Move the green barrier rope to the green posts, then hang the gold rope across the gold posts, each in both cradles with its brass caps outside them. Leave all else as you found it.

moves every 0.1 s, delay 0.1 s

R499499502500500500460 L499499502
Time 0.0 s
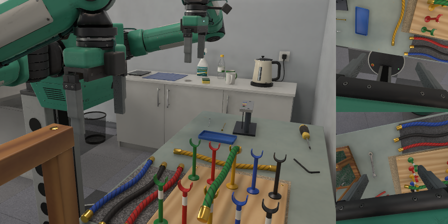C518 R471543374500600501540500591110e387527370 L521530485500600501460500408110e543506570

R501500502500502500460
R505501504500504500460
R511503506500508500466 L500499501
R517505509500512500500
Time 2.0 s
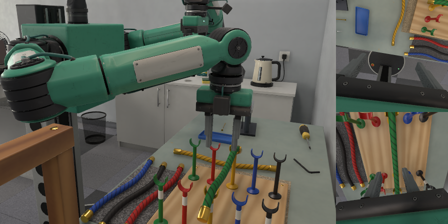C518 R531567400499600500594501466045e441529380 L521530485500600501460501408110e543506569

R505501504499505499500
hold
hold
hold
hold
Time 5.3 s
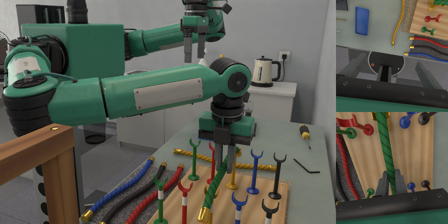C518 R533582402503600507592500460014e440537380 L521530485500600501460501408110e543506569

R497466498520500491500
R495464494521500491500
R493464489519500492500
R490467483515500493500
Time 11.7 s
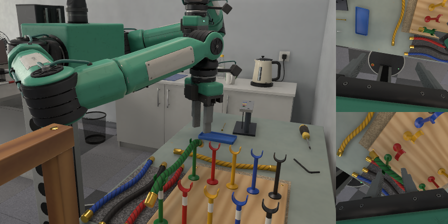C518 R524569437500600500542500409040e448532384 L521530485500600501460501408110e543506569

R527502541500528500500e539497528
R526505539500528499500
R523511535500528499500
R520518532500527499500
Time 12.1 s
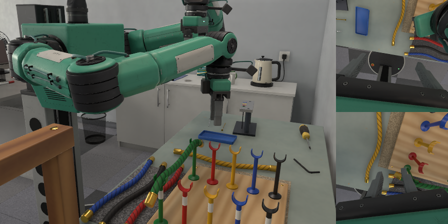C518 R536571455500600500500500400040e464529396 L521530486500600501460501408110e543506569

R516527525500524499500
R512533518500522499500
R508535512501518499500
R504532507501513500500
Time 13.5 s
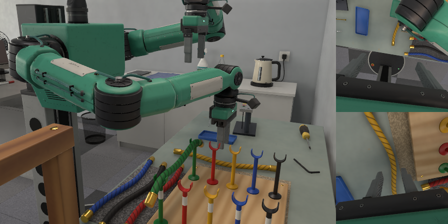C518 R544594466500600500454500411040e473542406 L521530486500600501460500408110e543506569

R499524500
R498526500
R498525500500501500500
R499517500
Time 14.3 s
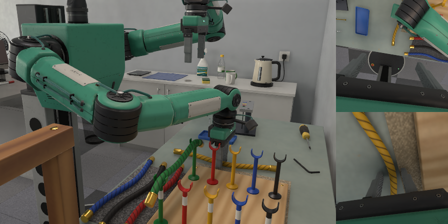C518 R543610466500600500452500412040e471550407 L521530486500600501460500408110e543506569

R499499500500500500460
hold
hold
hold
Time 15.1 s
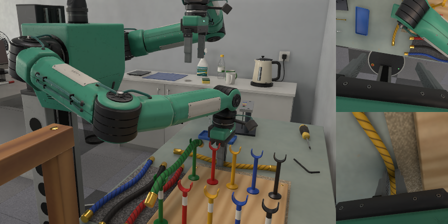C518 R543610466500600500452500412014e471550407 L521530486499600501460500408110e543506569

R499489501 L491499513e499488514
R499485500 L487500517e498484519
R499481501 L484499521e496478523
R499477501 L483499523e495476526
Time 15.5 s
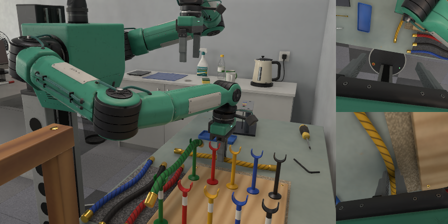C518 R543607466500600500452500412014e472548407 L518530490500600501460500408110e543500575

R499471501 L484499522e496484522
R499466500500501500500 L486499519
R499460500501503501500 L490499514
R499454501502505501500 L494499508
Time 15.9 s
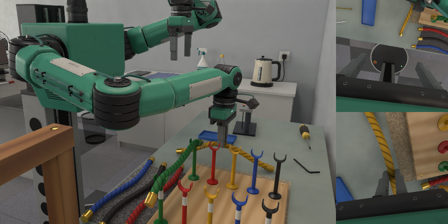C518 R543592466500600500451500413014e472542406 L511530500500600500460500408110e541493585

R498451501503506501500 L496499504
R498448501503508501500
R498445499504510501500
R498444497505511502500
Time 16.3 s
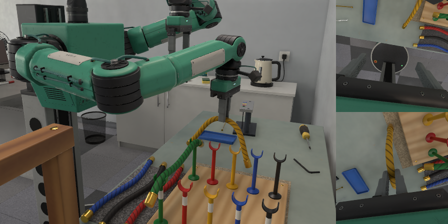C518 R543570466499600505442503419014e473532405 L510530502499600501460500408110e541493586

R496447492506513502500e495467495 L499500500
R494452487507515502500e489467490
R493457479508517502500
R492464473508518503500
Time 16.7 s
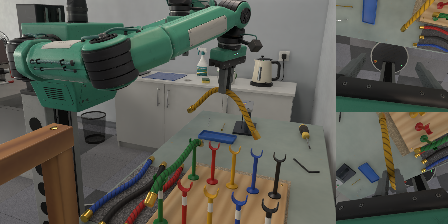C518 R542550463498599514428508431014e470519403 L510530502499600501460500408110e541493586

R491472466509519503500
R489479461509519503500
R487486455509520503500
R487492451509521503500
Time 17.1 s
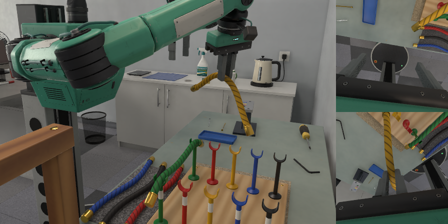C518 R539537448500596527411512456014e461517394 L510530502499600501460500408110e541493586

R487496448509521503500
R487498447509521504500
R487499446509521503500
R487499447509521503500
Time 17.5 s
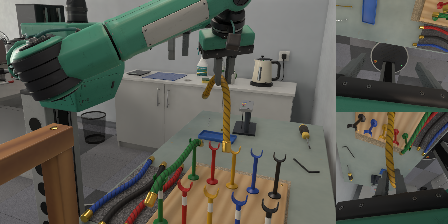C518 R533535422506591541401510493014e447520383 L510530501499600501460500408110e541493586

R488499450509519503500
R489498454508518502500
R491498460506516502500
R492498466506513502500
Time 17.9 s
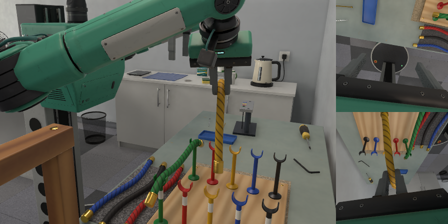C518 R528535399516585549403505523014e434523377 L509530501499600501460500408110e541493586

R493499473505511502500
R495499480503509501500
R496498486502506501500
R497498492501503500500
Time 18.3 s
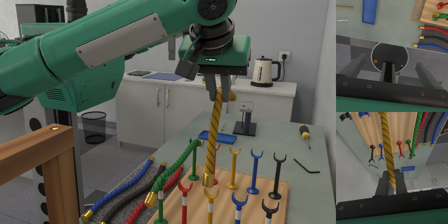C518 R526535388522582552408501538014e429524375 L509530501499600501460500408110e541493586

R499499497500502500500
R500499500500501500500
hold
R499498502
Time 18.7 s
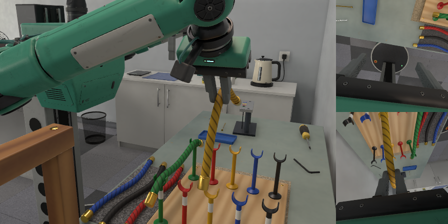C518 R526535386523582552409500541014e428524375 L509530501499600501460500408110e541493586

hold
hold
L499499502
L498498503
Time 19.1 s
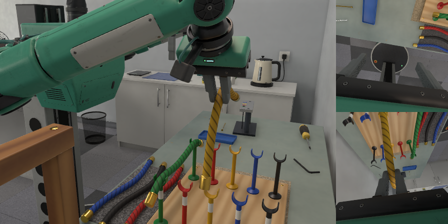C518 R525535386523582552409500540014e428524375 L509530501499600501460500408110e541493586

hold
hold
hold
hold
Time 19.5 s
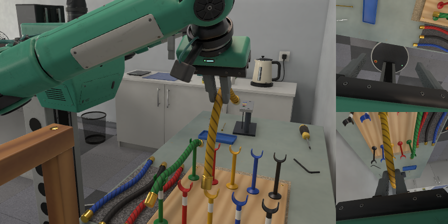C518 R525535386523582552409500540014e428524375 L509530502499600501460500408110e541492587

hold
hold
hold
hold
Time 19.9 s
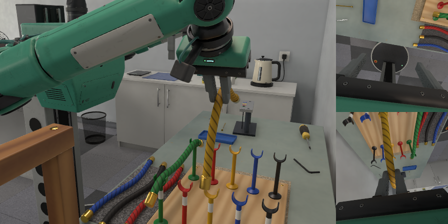C518 R526535386523582552409500540014e428524375 L509530502499600501460500408110e541493587

hold
hold
hold
R500503502
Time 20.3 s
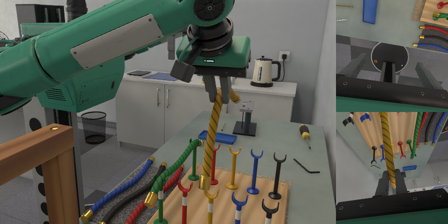C518 R526535386523582552409500540014e428524375 L509530502499600501460500408110e541493587

R500509503
R500518503
R501525504
R503529507
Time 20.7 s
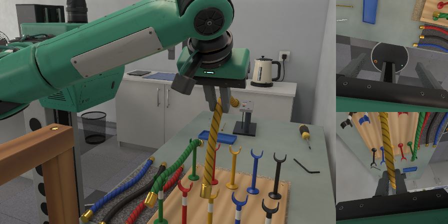C518 R526542386523582552408500540014e427526375 L509530502499600501460500408110e541493587

R505529512
R507526517
R508522520
R509519521499500500500
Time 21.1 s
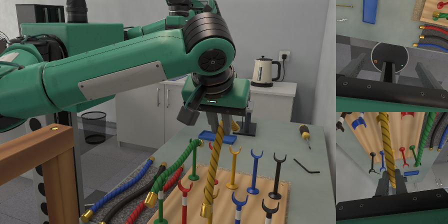C518 R529554392523582552409500540014e426531374 L509530502499600501460500408110e541493587

R509518522498500501500
R507520519495500502500
R506521516492500503500
R504523512488500505500
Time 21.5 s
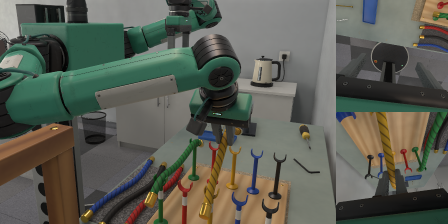C518 R532564400521586547408500540014e429534375 L509530502499600501460500408110e541493587

R503525508484500507500
R501525504481500509500
R500525502479500509500
R499522501480500508500
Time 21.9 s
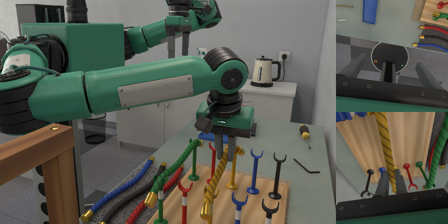C518 R533576402510597524408500540014e435534378 L509530502499600501460500408110e541492587

R499518500483501508500e518493508
R499512500488501506500
R499507500493500503500
R499503501497500501500
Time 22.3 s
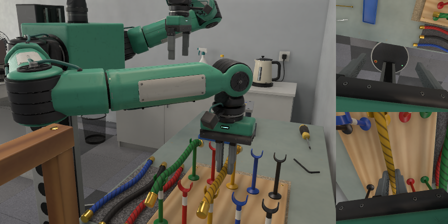C518 R533583402501600502409500540014e442531381 L509530502499600501460500408110e541492586

hold
R499499501499500500500
hold
hold
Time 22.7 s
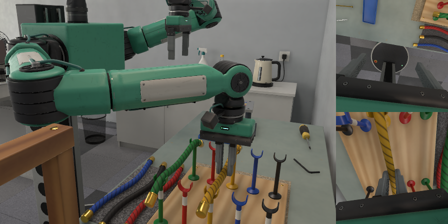C518 R533584402500600500409500540014e442531381 L509530502499600501460500408110e541492587

hold
hold
hold
hold
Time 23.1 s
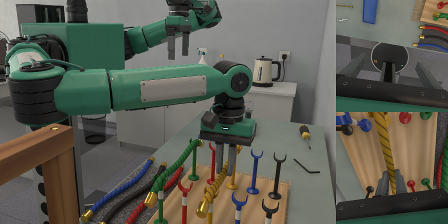C518 R533584402500600500409500540014e442531381 L509530502499600501460500408110e541493587

hold
hold
R499499501500500500526
hold
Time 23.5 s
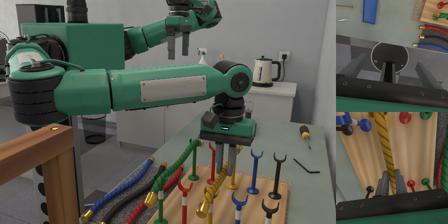C518 R533584402500600500409500540014e442531381 L509530502499600501460500408110e541493587

hold
hold
R499498501
R499494501
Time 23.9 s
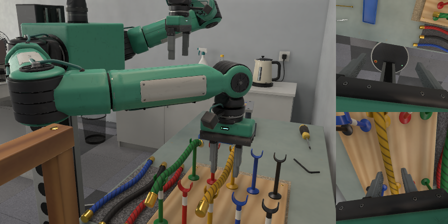C518 R533584402500600500409500540040e442531381 L509530502499600501460500408110e541493587

R499487501
R499475501
R499463501
R500458502
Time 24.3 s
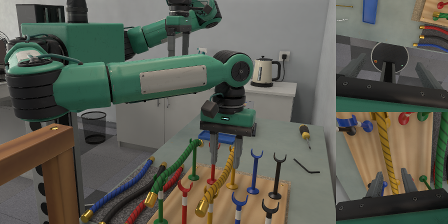C518 R533576402500600500409500540040e442529381 L509530502499600501460500408110e541493587

R499458502
R499467501
R499478501
R500488501
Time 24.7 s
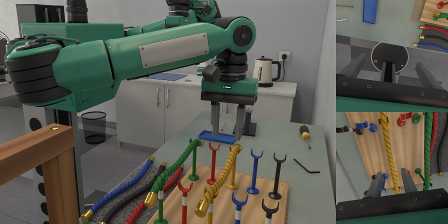C518 R533561402500600500409500540040e443522382 L509530502499600501460500408110e541492586

hold
hold
hold
hold
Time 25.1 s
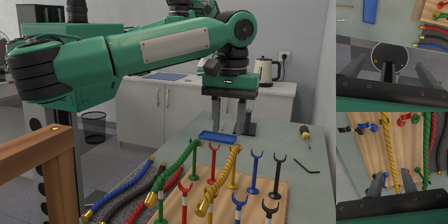C518 R533559402500600500409500540040e444521382 L509530502499600501460500408110e541493586

hold
hold
R499499501
hold
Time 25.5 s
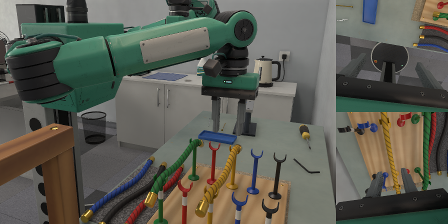C518 R533559402500600500409500540040e444521382 L509530502499600501460500408110e541493587

hold
hold
hold
hold
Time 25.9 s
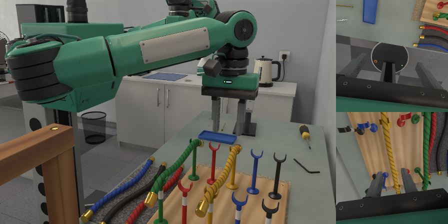C518 R533559402500600500409500540040e444521382 L509530502499600501460500408110e541493587

done
